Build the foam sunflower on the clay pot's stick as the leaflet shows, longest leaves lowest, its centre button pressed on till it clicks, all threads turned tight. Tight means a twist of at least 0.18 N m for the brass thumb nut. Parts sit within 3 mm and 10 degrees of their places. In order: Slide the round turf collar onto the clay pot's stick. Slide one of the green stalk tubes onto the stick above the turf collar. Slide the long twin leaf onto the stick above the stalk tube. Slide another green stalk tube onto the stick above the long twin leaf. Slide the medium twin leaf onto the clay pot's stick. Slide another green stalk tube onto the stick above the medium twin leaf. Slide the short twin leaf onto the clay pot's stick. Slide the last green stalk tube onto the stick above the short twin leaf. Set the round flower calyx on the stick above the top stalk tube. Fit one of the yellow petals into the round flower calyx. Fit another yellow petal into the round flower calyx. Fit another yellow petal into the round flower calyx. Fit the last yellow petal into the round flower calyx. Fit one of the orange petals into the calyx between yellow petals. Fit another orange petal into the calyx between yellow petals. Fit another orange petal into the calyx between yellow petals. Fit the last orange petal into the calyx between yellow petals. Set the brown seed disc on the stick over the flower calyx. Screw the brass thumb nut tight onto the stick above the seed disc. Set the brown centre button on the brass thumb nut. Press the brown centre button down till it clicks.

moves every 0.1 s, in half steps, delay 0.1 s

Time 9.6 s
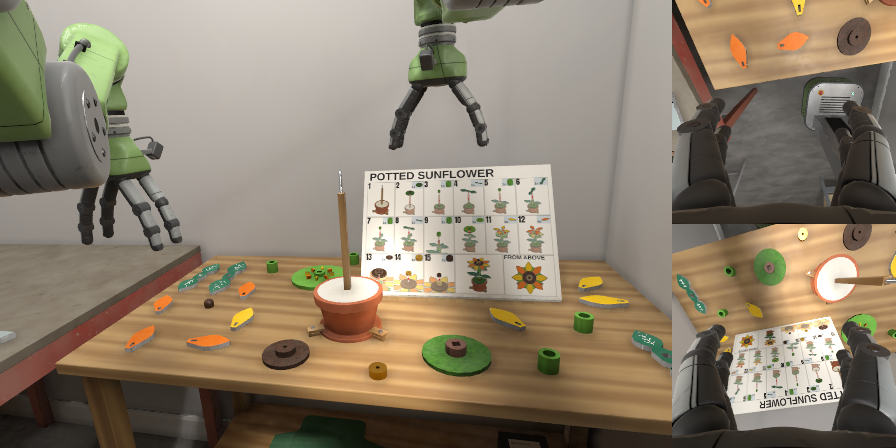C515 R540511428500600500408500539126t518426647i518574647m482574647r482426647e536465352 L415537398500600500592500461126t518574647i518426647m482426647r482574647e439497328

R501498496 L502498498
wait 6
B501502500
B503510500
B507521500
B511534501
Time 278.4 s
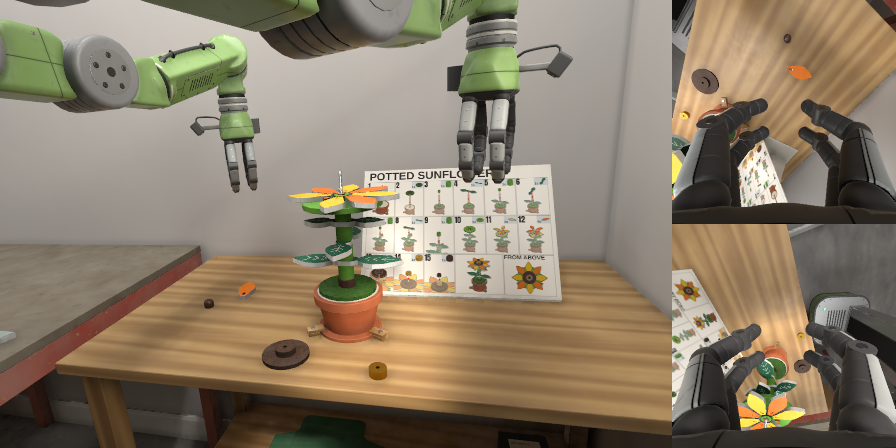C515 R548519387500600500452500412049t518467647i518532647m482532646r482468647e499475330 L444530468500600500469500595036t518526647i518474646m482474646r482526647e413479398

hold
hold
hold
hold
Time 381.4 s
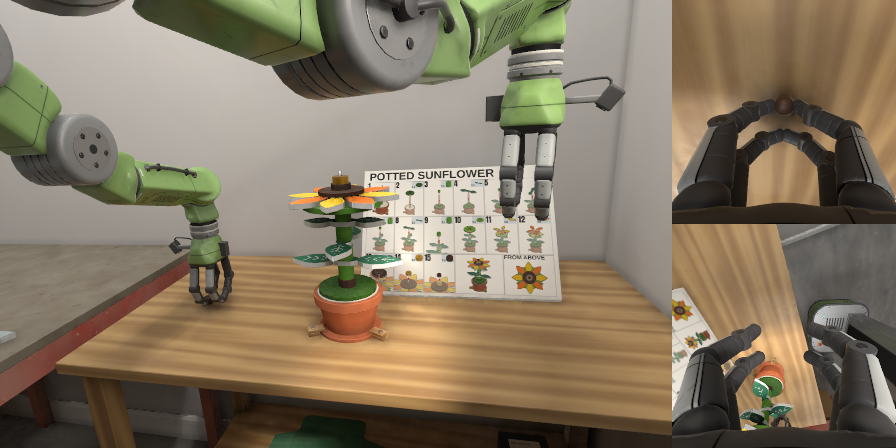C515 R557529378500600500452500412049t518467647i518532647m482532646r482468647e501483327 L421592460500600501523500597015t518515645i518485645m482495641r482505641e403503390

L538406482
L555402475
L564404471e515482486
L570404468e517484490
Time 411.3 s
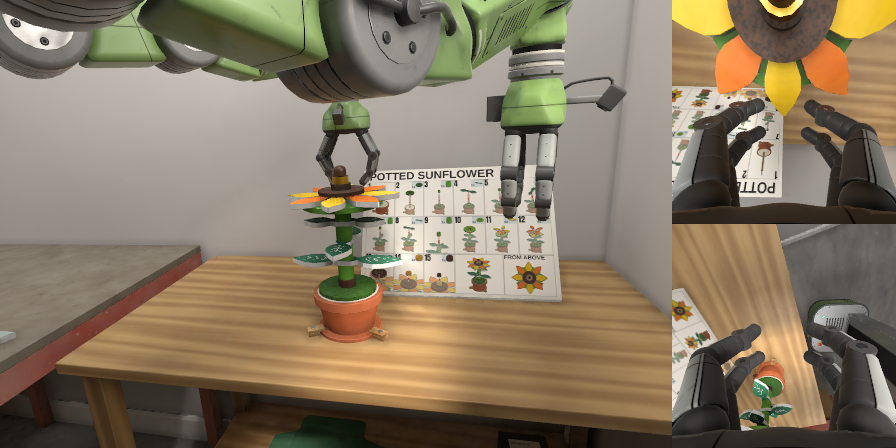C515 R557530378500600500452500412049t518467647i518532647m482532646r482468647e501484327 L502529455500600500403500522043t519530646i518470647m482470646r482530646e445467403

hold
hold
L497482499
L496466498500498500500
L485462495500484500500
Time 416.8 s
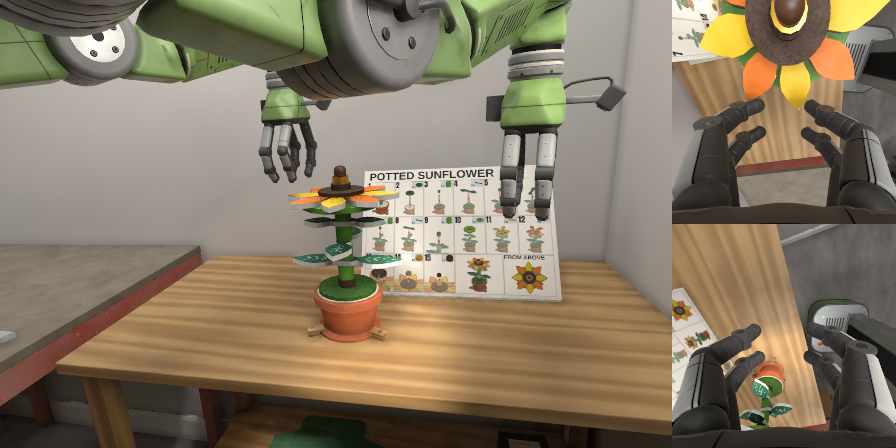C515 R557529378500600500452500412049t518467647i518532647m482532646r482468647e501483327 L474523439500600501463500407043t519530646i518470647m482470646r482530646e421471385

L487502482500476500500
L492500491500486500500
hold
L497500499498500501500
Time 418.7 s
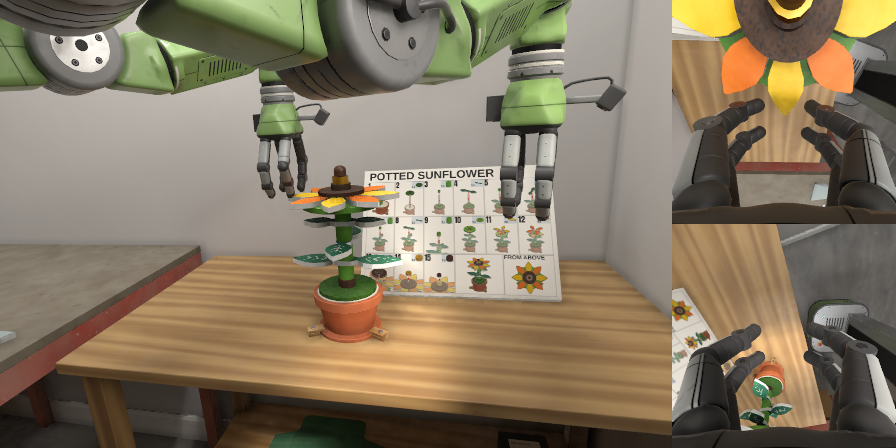C515 R557529378500600500452500412049t518467647i518532647m482532646r482468647e501483327 L472529436500600500478500402043t519530646i518470647m482470646r482530646e418474381

L497514495
L496504493
L496500493
L496500493
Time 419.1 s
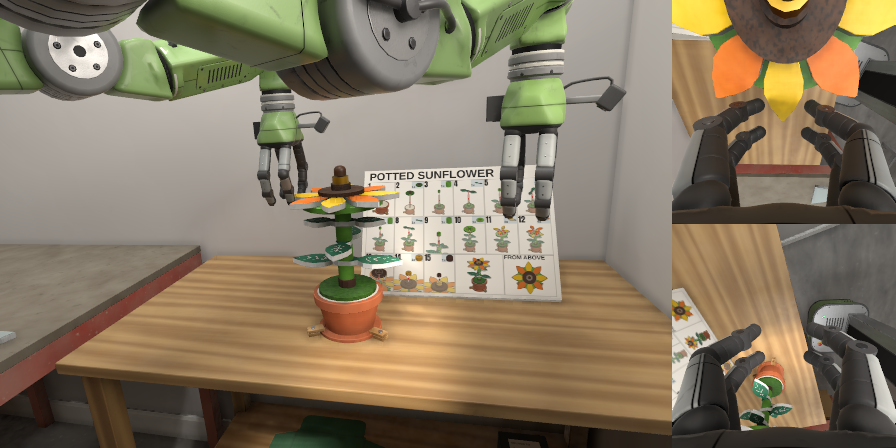C515 R557529378500600500452500412049t518467647i518532647m482532646r482468647e501483327 L472532435500600500478500403043t519530646i518470647m482470646r482530646e418476380

L498498492
L498498492
L496498493
L496500493
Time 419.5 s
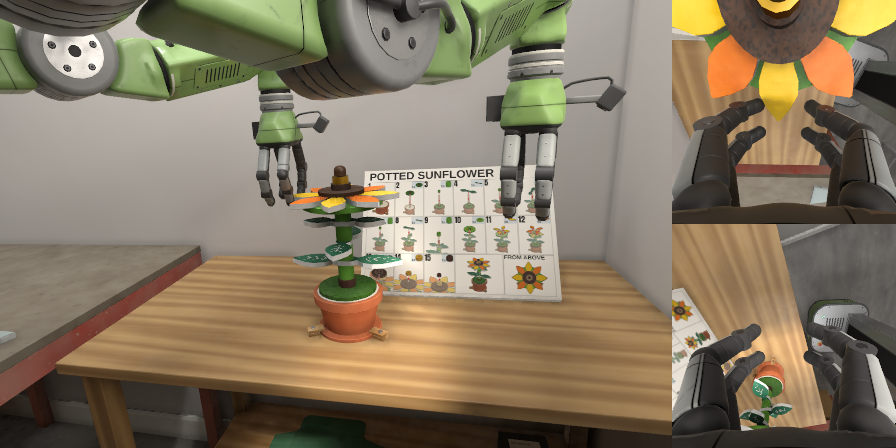C515 R557529378500600500452500412049t518467647i518532647m482532646r482468647e501483327 L471532434500600500478500402043t519530646i518470647m482470646r482530646e417476379

L496500493
L497498495
L499494498
L499490503
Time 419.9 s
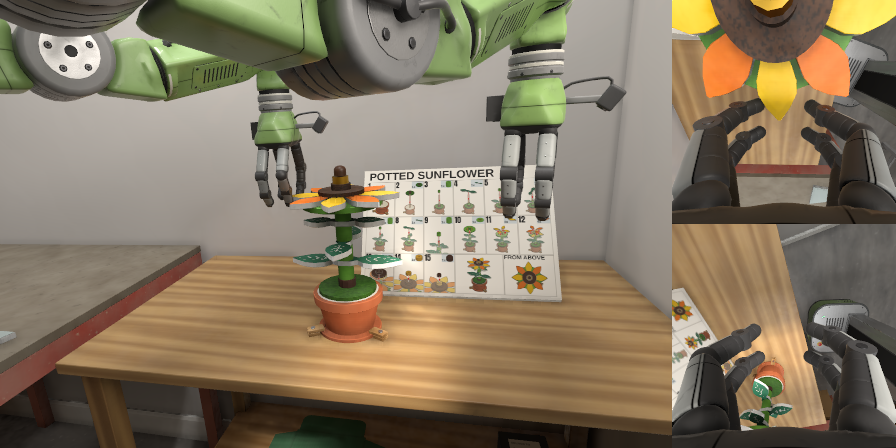C515 R557529378500600500452500412049t518467647i518532647m482532646r482468647e501483327 L471532433500600500478500402043t519530646i518470647m482470646r482530646e417476378

L500484507
L500480507
L498484504
hold
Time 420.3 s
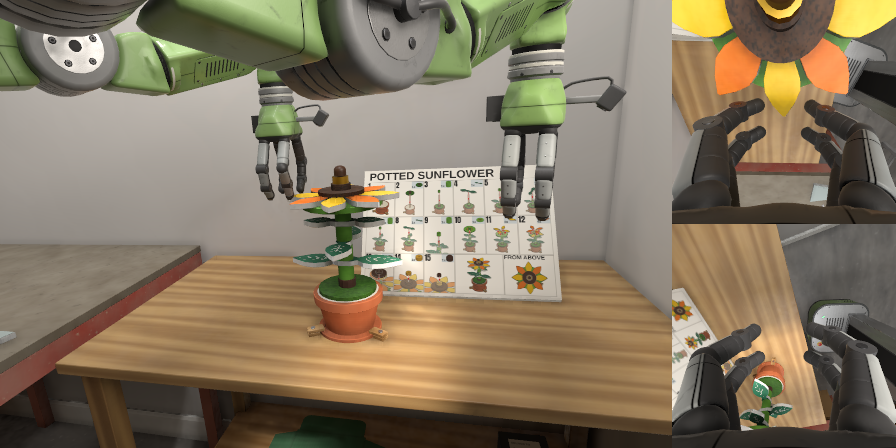C515 R557529378500600500452500412049t518467647i518532647m482532646r482468647e501483327 L472529434500600500478500403043t519530646i518470647m482470646r482530646e417474380

L497498499
hold
L499496498
L499482498
L498466497499498498500
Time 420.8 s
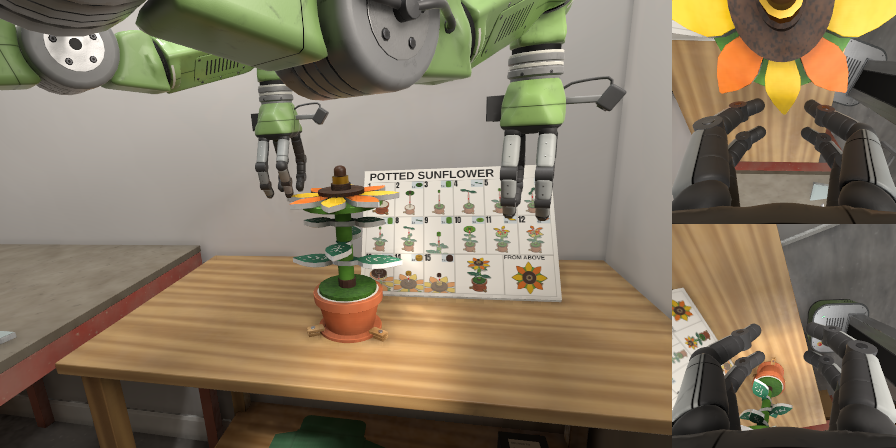C515 R557529378500600500452500412049t518467647i518532647m482532646r482468647e501483327 L471528434500600500478500403043t519530646i518470647m482470646r482530646e417474380

L501462486499484498500
L502472471500466500500
L504488460501454502500
L506498455500448500500
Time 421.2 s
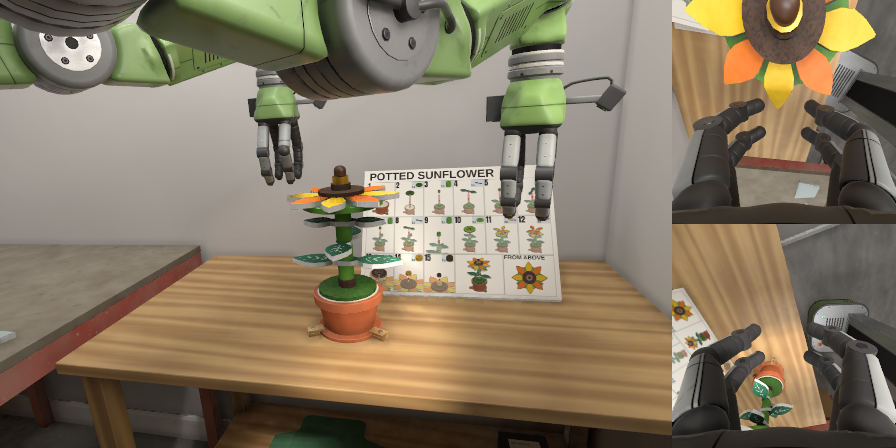C515 R557529378500600500452500412049t518467647i518532647m482532646r482468647e501483327 L472522431500600500493500400043t519530646i518470647m482470646r482530646e417474379

L506504455500446500500
L506504455500446500500
L505504458498448501500
L504504460497454499500
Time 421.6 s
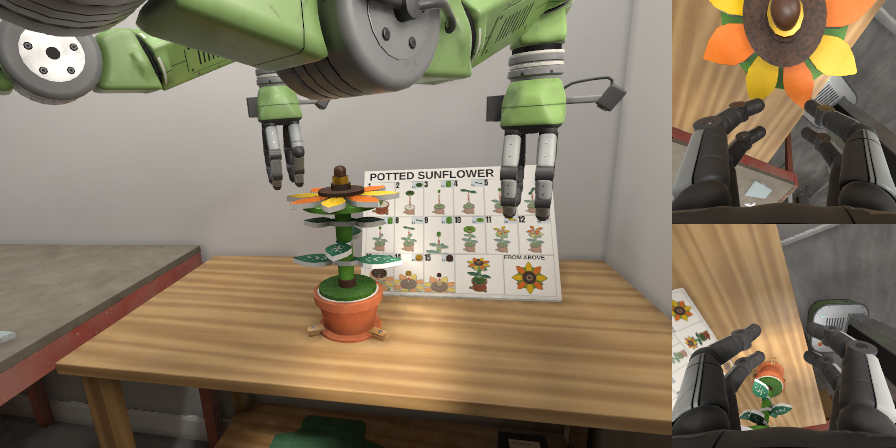C515 R557529378500600500452500412049t518467647i518532647m482532646r482468647e501483327 L474522422500600501531501405043t519530646i518470647m482470646r482530646e415477374

Re501498502 L502504468499464498500e497516490
L501502478500474500500e499516494
L500500488500486500500
hold
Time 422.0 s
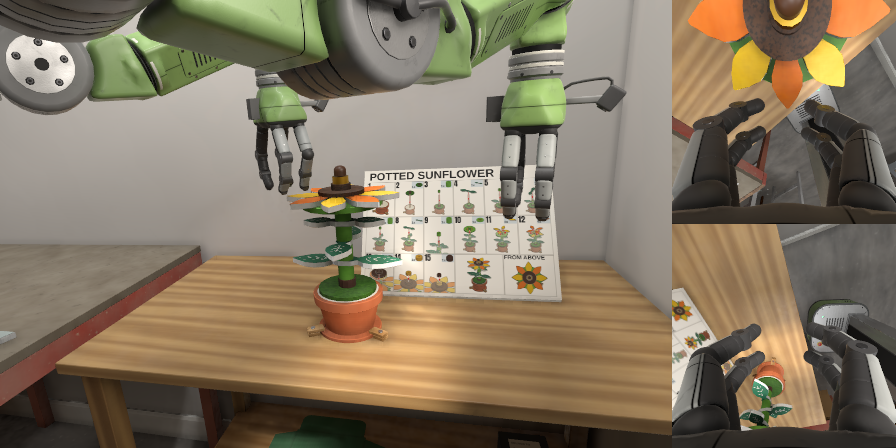C515 R557530378500600500452500412049t518467647i518532647m482532646r482468647e501483327 L475523416500600500552500415043t519530646i518470647m482470646r482530646e414480371

hold
L497500499
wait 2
L497510499
L498522497
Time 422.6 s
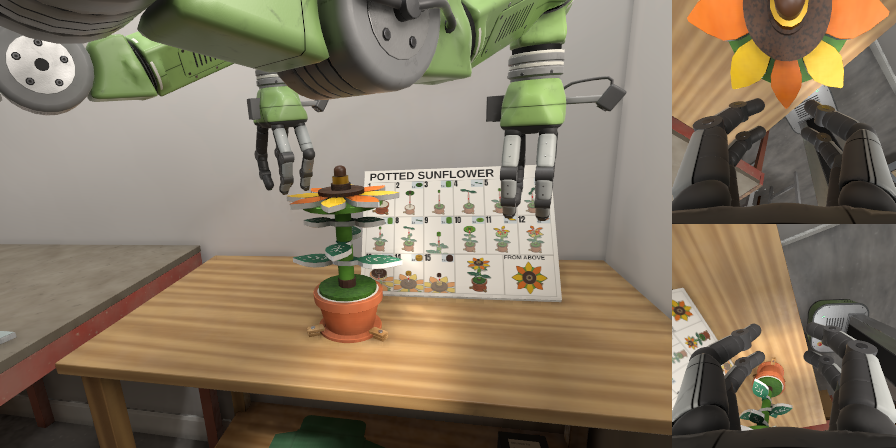C515 R557529378500600500452500412049t518467647i518532647m482532646r482468647e501483327 L475523416500600500553500415043t519530646i518470647m482470646r482530646e414480371

L498528497
L498528497
L498528497
L498524497500500500500
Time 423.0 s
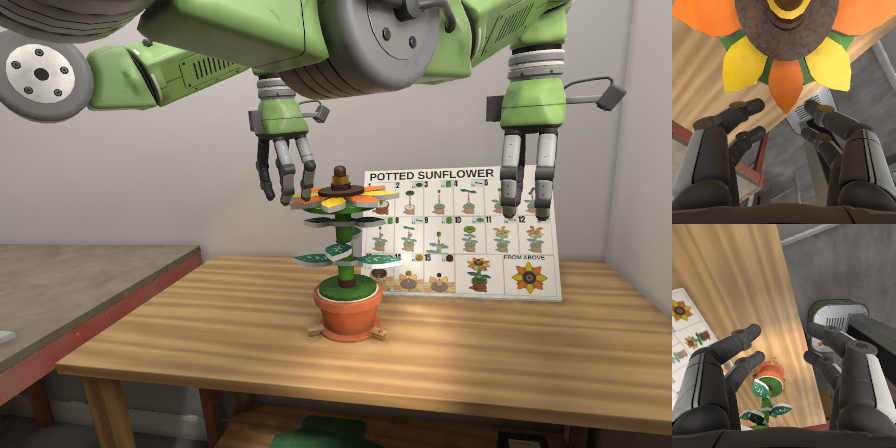C515 R557529378500600500452500412049t518467647i518532647m482532646r482468647e501483327 L475529416500600500553500415043t519530646i518470647m482470646r482530646e414483371

L500516496
L501506495
L501500495
L501498495
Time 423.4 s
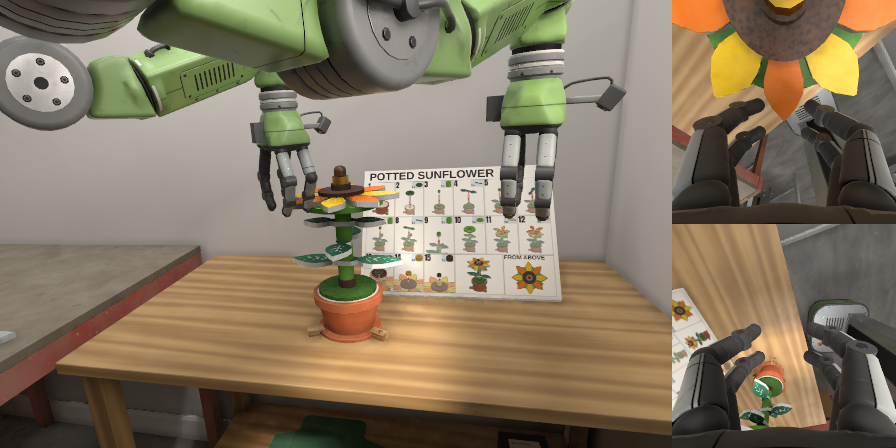C515 R557529378500600500452500412049t518467647i518532647m482532646r482468647e501483327 L475532415500600500553500415043t519530646i518470647m482470646r482530646e414485371

L500498493
hold
L500498496
L501498495
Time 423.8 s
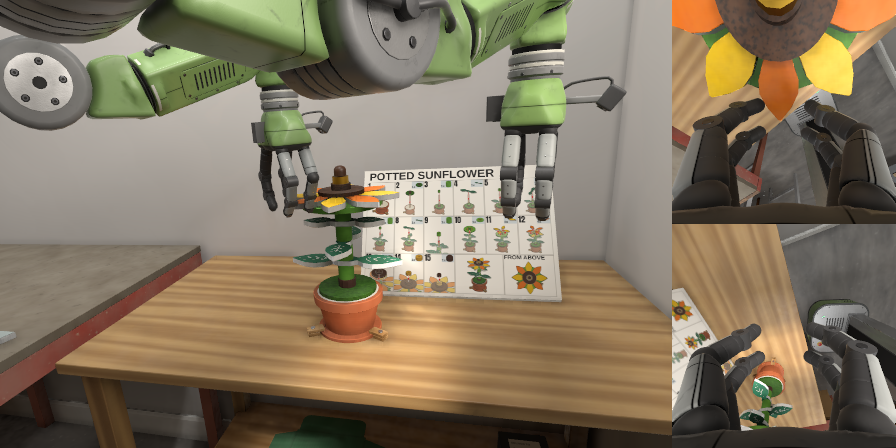C515 R557529378500600500452500412049t518467647i518532647m482532646r482468647e501483327 L476532414500600500553500415043t519530646i518470647m482470646r482530646e414485370

L501498495
L500498496
L497496499
L495490503
